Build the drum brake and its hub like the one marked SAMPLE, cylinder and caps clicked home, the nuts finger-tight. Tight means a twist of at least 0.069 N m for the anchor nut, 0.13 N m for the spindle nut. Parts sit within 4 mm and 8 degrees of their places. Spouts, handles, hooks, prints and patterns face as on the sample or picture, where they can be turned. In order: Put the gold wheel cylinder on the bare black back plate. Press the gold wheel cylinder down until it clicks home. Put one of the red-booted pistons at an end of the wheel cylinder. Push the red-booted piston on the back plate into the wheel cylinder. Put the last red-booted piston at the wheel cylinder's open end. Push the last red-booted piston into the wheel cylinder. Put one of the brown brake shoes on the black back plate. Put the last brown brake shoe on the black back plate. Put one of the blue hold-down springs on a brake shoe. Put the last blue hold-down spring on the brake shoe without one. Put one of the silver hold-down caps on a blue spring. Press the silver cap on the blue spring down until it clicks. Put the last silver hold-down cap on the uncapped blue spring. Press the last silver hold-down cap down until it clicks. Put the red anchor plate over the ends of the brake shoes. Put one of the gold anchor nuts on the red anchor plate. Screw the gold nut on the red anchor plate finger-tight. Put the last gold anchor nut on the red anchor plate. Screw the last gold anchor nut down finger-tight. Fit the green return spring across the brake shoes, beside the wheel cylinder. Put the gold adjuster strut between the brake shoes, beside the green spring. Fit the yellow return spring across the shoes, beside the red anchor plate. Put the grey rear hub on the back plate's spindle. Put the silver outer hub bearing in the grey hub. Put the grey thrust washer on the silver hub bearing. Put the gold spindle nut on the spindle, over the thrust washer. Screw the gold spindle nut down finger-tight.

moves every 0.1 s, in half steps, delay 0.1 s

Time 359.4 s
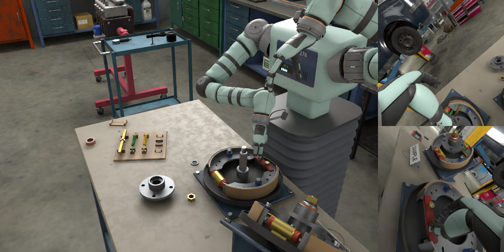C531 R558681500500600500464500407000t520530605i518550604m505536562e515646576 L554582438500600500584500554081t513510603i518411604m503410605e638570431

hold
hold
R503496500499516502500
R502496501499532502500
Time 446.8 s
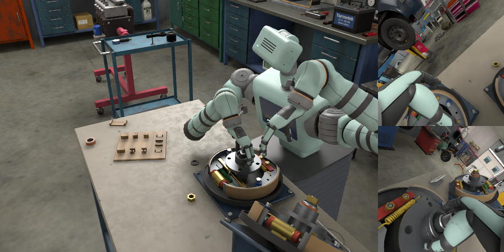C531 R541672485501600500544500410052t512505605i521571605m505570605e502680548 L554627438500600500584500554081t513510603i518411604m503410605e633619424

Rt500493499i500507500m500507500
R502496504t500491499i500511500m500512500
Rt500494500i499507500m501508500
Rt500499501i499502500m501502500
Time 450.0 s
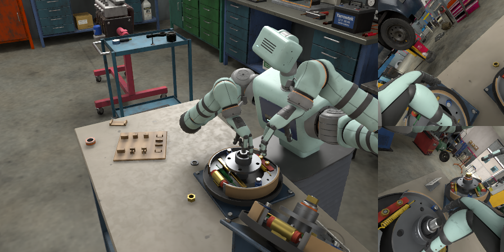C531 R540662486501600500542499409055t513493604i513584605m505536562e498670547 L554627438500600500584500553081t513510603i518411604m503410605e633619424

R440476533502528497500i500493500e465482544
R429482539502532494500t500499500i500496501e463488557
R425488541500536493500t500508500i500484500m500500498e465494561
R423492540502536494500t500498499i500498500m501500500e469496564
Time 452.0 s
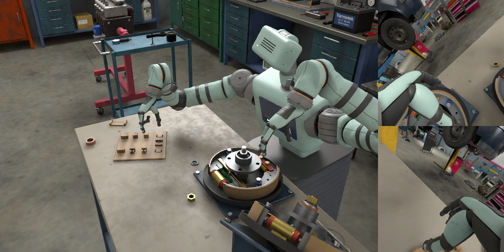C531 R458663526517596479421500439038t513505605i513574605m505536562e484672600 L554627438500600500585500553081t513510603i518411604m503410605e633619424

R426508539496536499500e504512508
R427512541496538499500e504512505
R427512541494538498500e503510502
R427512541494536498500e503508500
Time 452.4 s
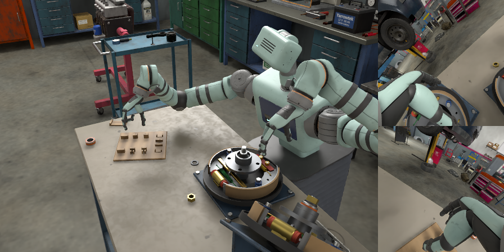C531 R441665534512595471407500463038t513505605i513574605m505536562e485674603 L554627438500600500585500553081t513510603i518411604m503410605e633619424

R429512539493536500500
R427514538494536501500
R427514538494538501500
R428514536493538502500
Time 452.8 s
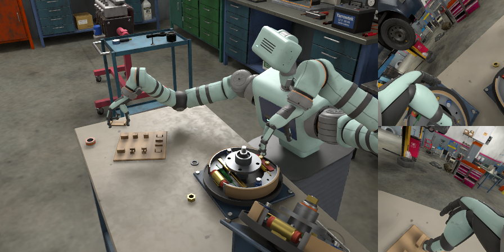C531 R424669543505593464401501489038t513505605i513574605m505536562e485675604 L554627439500600500585500553081t513510603i518411604m503410605e633619424

R428516536493536502500
R429518539493536502500
R429520539493538502500
R428524536494538505500
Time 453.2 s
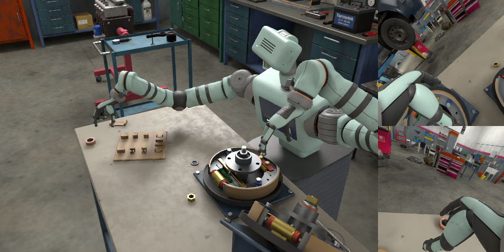C531 R407673551494591459401501517038t513505605i513574605m505536562e485674603 L554627439500600500584500553081t513510603i518411604m503410605e633619424

R429528535494536505500
R436538532495532504500
R446550525496528505500
R469550514498518503500
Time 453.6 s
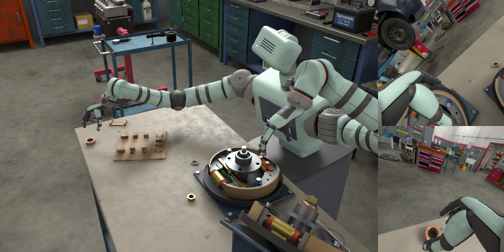C531 R393680558483589458408501539038t513505605i513574605m505536562e483672599 L554627439500600500584500553081t513510603i518411604m503410605e633619424

R490538503
R500520500
hold
hold
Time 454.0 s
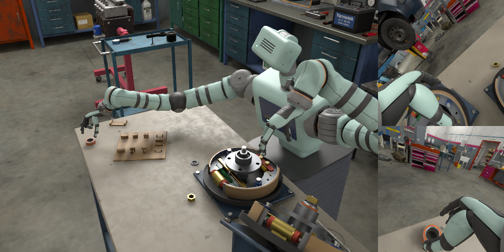C531 R389689560479588458411501546038t513505605i513574605m505536562e484673598 L554627439500600500584500553081t513510603i518411604m503410605e633619424

hold
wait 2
R504496498
hold
hold
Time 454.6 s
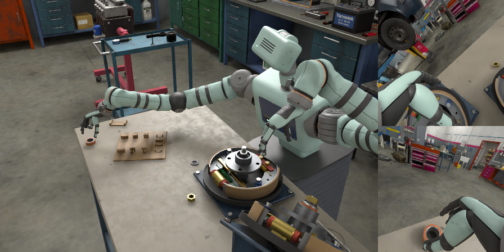C531 R389689560479588458411500546038t513505605i513574605m505536562e484674598 L554627439500600500584500553081t513510603i518411604m503410605e633619424

R504506501500502500500
R507516500
R504522501
R504524501
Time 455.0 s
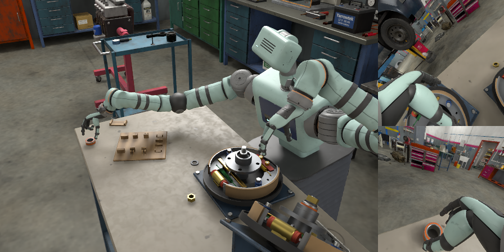C531 R389691560478588459412500547038t513505605i513574605m505536562e484675598 L554627439500600500584500553081t513510603i518411604m503410605e633619424

R504522501
R503516500
R502506501
hold
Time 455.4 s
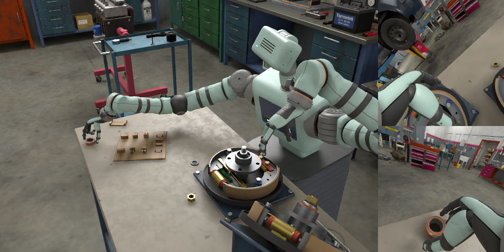C531 R389697560479588459412500547038t513505605i513574605m505536562e485677598 L554627439500600500584500553081t513510603i518411604m503410605e633619424

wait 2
Rt500504500i500495500
hold
Rt500504500i500495500
Rt500503500i500495500
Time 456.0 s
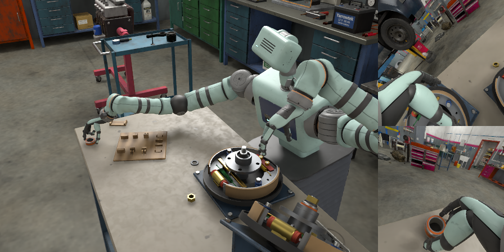C531 R389697560478588459412500547033t513507605i513570605m505536562e485677598 L554627439500600500584500553081t513510603i518411604m503410605e633619424

Rt500503500i500495500
Rt500504500i500495500
Rt500504500i500495500
Rt500504500i500495500
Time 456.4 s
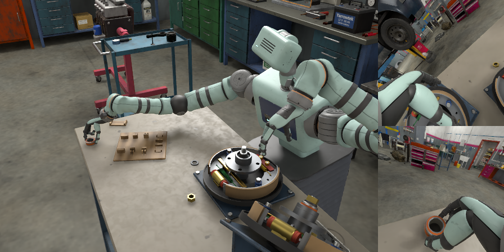C531 R389697560478588459412500547027t513511605i513565605m505536562e485677598 L554627439500600500584500553081t513510603i518411604m503410605e633619424

Rt499500500i500499500
Rt500506499i500494499m500500499
Rt501512498i501488497m500500497
Rt501517497i502484496
Rm500500497
Rt501517497i502484496m500500497
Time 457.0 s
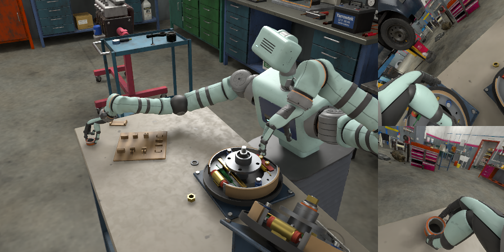C531 R389697560478588459412500547023t513513604i513561605m505536560e485677598 L554627439500600500584500553081t513510603i518411604m503410605e633619424

hold
Rm500500497
hold
R504486501
R504468501m500500498
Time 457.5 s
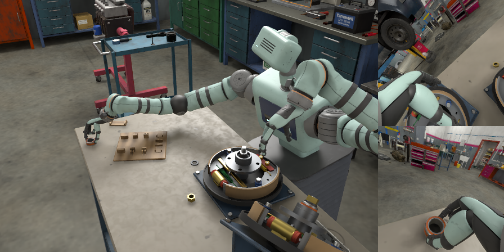C531 R389697560479588459412500547022t513514604i513561605m505537556e485677598 L554627439500600500584500553081t513510603i518411604m503410605e633619424

R519458504
R549460511
R562472514t502517497m500501499
R553486512
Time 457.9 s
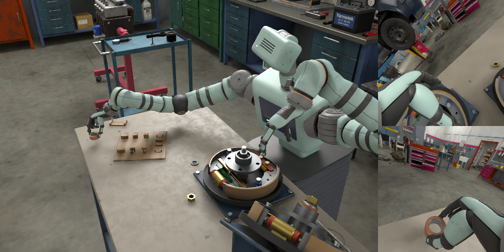C531 R396690561478588459412500547022t513514604i513561605m505537554e486679602 L554627438500600500585500553081t513510603i518411604m503410605e633619424

R534494508
R516498505
R506498502
hold
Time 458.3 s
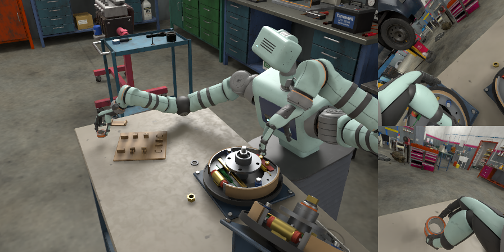C531 R401689563478588459412500547023t513514604i513561605m505538553e489683607 L554627439500600500584500553081t513510603i518411604m503410605e633619424

hold
R503490500 L503492502
R504476501499500502500e503484492 L505480504e500484503
R503460502e508468486 L508466503499500502500e506466505
R505448504e512454481 L509452504e507456508
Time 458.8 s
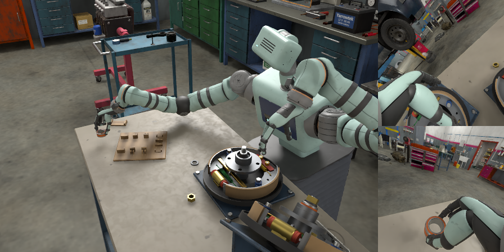C531 R401688563478588459412500547023t513514604i513561605m505538553e489682606 L554626439500600500585500553081t513510603i518411604m503410605e633618424

R506444502e510450477 L508446503e500452507
R503448500e510450477 L503448502e498454506
R501458498500500500500e510454483 L500458500e499458504
R501464498e512456487 L498464499e504460505
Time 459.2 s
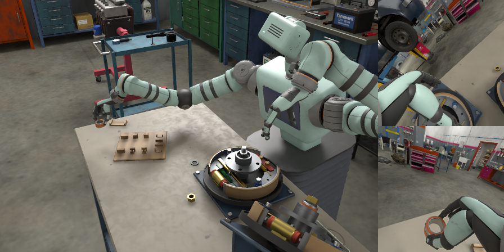C531 R402675563478588458412500547023t513514604i513561605m505538553e491671602 L556614439499600500585501553081t513510603i518411604m503410605e635607426

R502462501e511454488 L500462500e504460505
R503462502e511454488 L503462502e504460505
R503462502e510452487 L503464502e502462504
R503462500e511450486 L502462501e502460504
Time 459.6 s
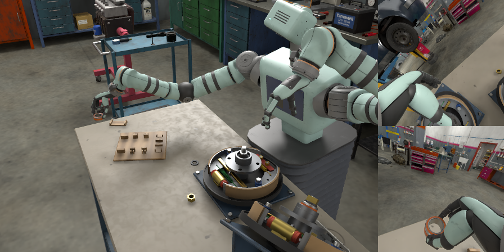C531 R402668563478588458412500547023t513514604i513561605m505538553e494661600 L555606439499600500585501553081t513510603i518411604m503410605e636598427

R503460500e509448484 L500458500e501456506
R502460501e509448484 L500460500e501458506
R502462501e509448484 L500462500e501460506
R502466501e510450483 L498466499500500500500e502460504
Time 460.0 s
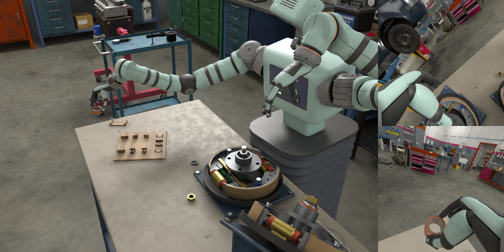C531 R402660563478588458412500547023t513514604i513561605m505538553e496651597 L555598439499600500585501553081t513510603i518411604m503410605e637589429

R503476500e510454483 L500476500e502464504
R503490500501500498500e506474485 L501488498e500480500
Re501492488 L500496500500500500500
R500498500
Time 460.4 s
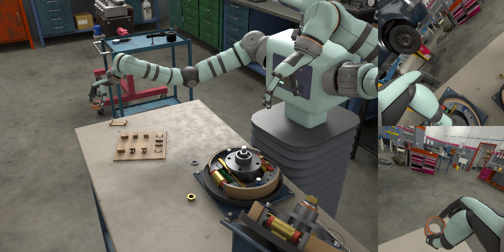C531 R402655563478588458412500547023t513514604i513561605m505538553e498642594 L554593439500600500585500553081t513510603i518411604m503410605e638581430

hold
hold
R522492494502496501500
R542492484502490501500
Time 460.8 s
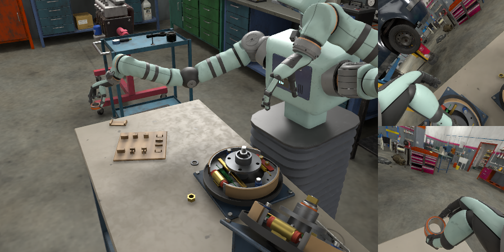C531 R401656562479588458412501547023t513514604i513561605m505538553e498642594 L554593438500600500584500554081t513510603i518411604m503410605e638582430

R564490468499482502500
R581490455500476500500
R590492450500472500500
R594492448498470499500
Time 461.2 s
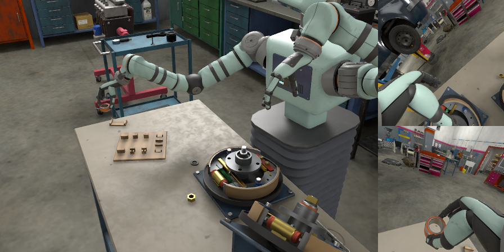C531 R414655556483588457407499536023t513514604i513561605m505538553e503652594 L554593439500600500584500554081t513510603i518411604m503410605e638582430

R597492447500470497500
R598490449501470498500e531536486
R599490447500470500500e529532484
R598492446498470499500
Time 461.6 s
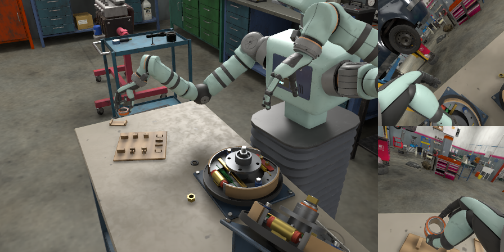C531 R435654544493589454401499515023t513514604i513561605m505538553e511662591 L554593438500600500584500554081t513510603i518411604m503410605e638582430

R597494447500470497500
R597492447500470497500
R598494446501470498500
R598492446500470500500t503517497m500500499e518514489
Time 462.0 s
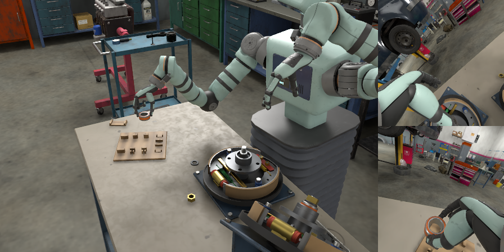C531 R456653532503589454400500493023t513514604i513561605m505538553e518669586 L554593438500600500584500554081t513510603i518411604m503410605e638582430

R598492446498470499500e510508503
R597494447500468497500e511506496
R597494447501468498500e503502500
R597496447501470498500e502502494
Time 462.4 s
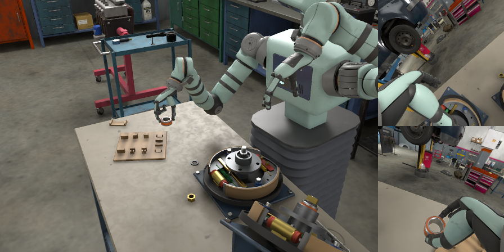C531 R477652520513589456404499471023t514514605i513561605m505538552e522671584 L554593438500600500584500554081t513510603i518411604m503410605e638581430

R597496447498470499500e498498493
R598494446498470499500e493494492
R598494446500470497500e498492483
R597496447500470497500e490486483
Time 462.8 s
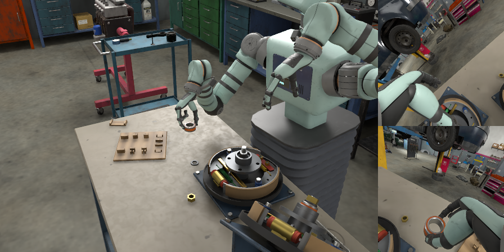C531 R499652509522589460413499451023t514514605i513561605m505538552e522671583 L554593438500600500584500554081t513510603i518411604m503410605e638582429

R598498449500468500500e494488478
R597498447500468500500e493484472
R598500446498470499500e489478472
R597504447500472497500t500517497e483474472
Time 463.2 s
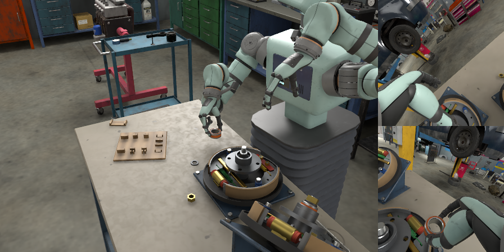C531 R520652497530589466426500433023t514514605i513561605m505538552e521668578 L554593438500600500584500554081t513510603i518411604m503410605e638582430

R590512453500474497500e482474477
R574522461498476499500e490482483
R543528479
R515530496500494500500
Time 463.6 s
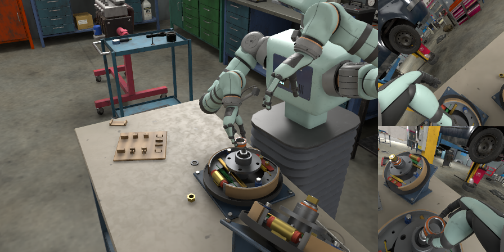C531 R539656486537589473440500420023t514514605i513561605m505538552e518663573 L554593438500600500584500554081t513510603i518411604m503410605e638582430

R503518502
hold
R500498503498500499500
hold
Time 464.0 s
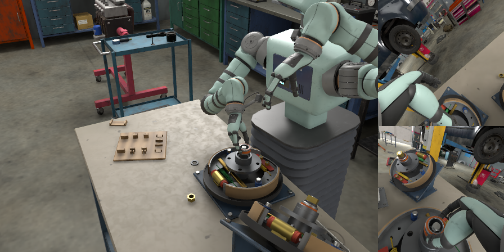C531 R541661485537589474442500418023t513514605i513561605m505538552e520665574 L554593438500600500584500554081t513510603i518411604m503410605e638582430

hold
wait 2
R499496504
R498496506
hold
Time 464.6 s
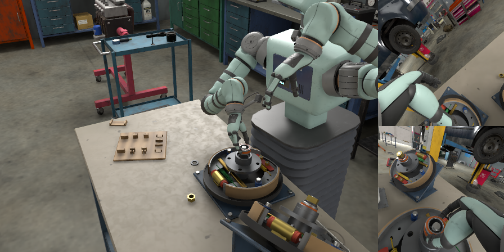C531 R541661485538589473442500419023t513514605i513561605m505538552e520666574 L554593438500600500584500554081t513510603i518411604m503410605e638582430

hold
hold
R500498503
R500502503
R500504503
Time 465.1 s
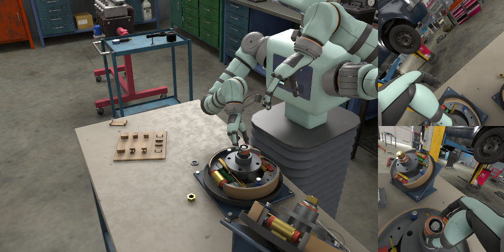C531 R541661486538589473442500419023t513514605i513561605m505538552e520666575 L554593438500600500584500554081t513510603i518411604m503410605e638582430

R500504503
R500506503
R502506504
R500506503
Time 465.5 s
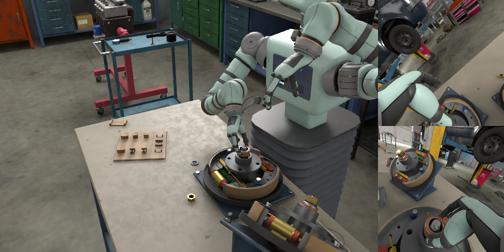C531 R541663486538589473442500419023t513514605i513561605m505538552e520667575 L554593438500600500584500554081t513510603i518411604m503410605e638582430

R500506503
R500506503
R500506503
R500504503
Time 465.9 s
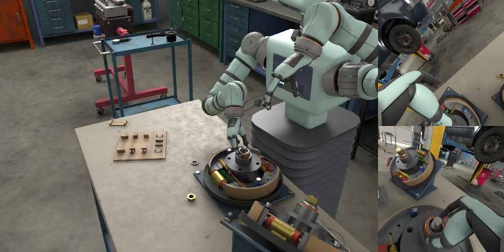C531 R541665486538589473442500419023t513514605i513561605m505538552e521668576 L554593438500600500584500554081t513510603i518411604m503410605e638582430

hold
hold
Rt500509499i501492499
Rt499500500i499500500
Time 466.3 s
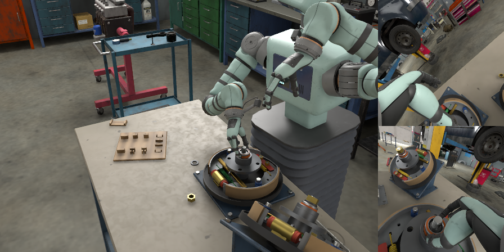C531 R541665486538589473442500418023t514514605i513561605m505538552e521668577 L554593438500600500584500554081t513510603i518411604m503410605e638582430

Rt500499500i500501500
Rt500499500i500502500
Rt500498500i500502500
Rt500498500i500503500
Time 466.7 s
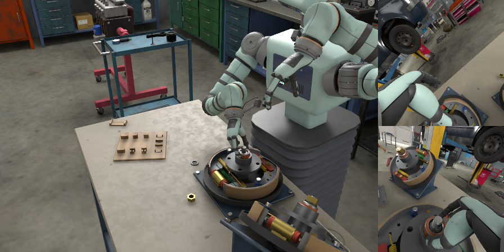C531 R541665486538589473442500419026t513511605i513563605m505538552e521668577 L554593438500600500584500554081t513510603i518411604m503410605e638582430

Rt500495500i499508500m500499504
Rt500497500i500509500m500500505
Ri500505500m500500505
Rm500500505
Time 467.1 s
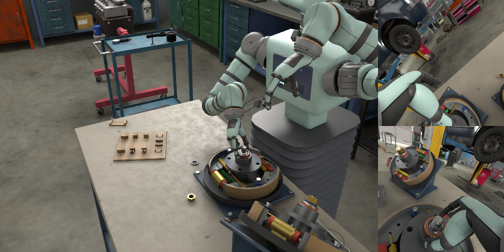C531 R540666486538589473442500419033t513508605i513571605m505537556e521668577 L554593438500600500584500554081t513510603i518411604m503410605e638582429

R502488504m500500505
R504474505m500500504
R504466505m500500502
R502464504
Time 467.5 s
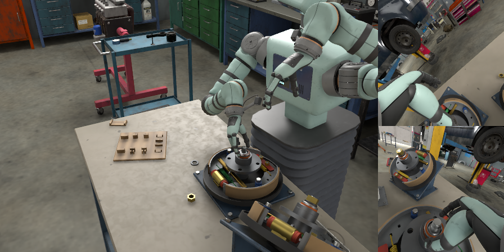C531 R541662486538589473442500419034t513507605i513571605m505537562e521667576 L554593438500600500584500554081t513510603i518411604m503410605e638582430

R500470503
R500484503
hold
hold
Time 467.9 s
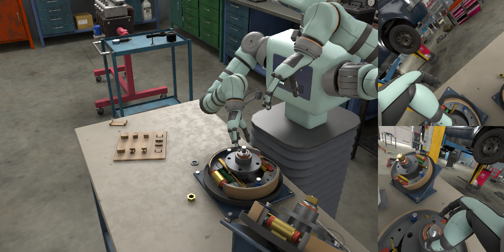C531 R541658486538589473442500419034t513507605i513571605m505537562e519664574 L554593438500600500584500554081t513510603i518411604m503410605e638582430

Ri500501500
Rt500496500i500505501
Rt500490500i500512500
Rt500485499i500515499
Rt500486498i500512498
hold
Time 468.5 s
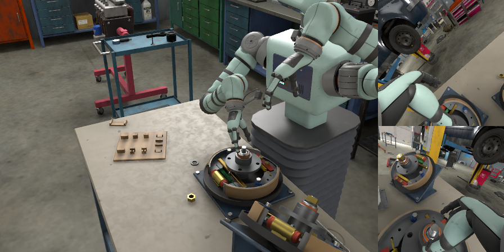C531 R541658486538589473442500419049t513498605i513583605m505537562e519664574 L554593438500600500584500554081t513510603i518411604m503410605e638582430

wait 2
Rt500499500
hold
R497500508502500501500t500508500i500495501
R486506515504502505500t500513496i500490499
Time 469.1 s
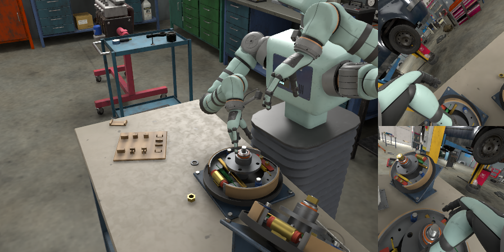C531 R541658486538589473442500419061t513489603i513589604m505537562e519664574 L554593438500600500584500554081t513510603i518411604m503410605e638582430

R474514525506504509500t500516490i500489495
R459526539509504512500t500513488i500488488
R447534548511504516500t500508491i500489488
R441538553512506517500i500497494e491508553
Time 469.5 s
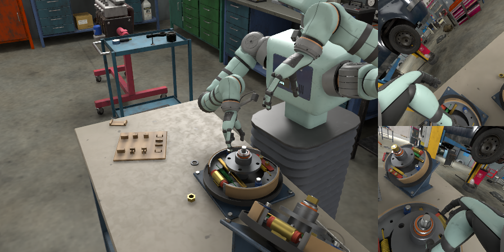C531 R535662491532592477440500420036t513507595i513574599m505537562e516664579 L554593438500600500584500554081t513510603i518411604m503410605e638582430

R437542555514506518500t500503498i500497497e494508555
R437544555514506518500t500503499
R438544553514506518500t500501500i500500499
R441546553514506518500i500499500
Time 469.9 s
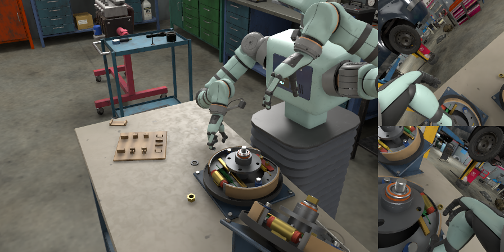C531 R520672503519597485437500423028t513512591i513568591m505537562e515666592 L554593438500600500584500554081t513510603i518411604m503410605e638582430

R441548553515506516500
R442550551515506516500
R447554545514506515500
R459558535509504512500
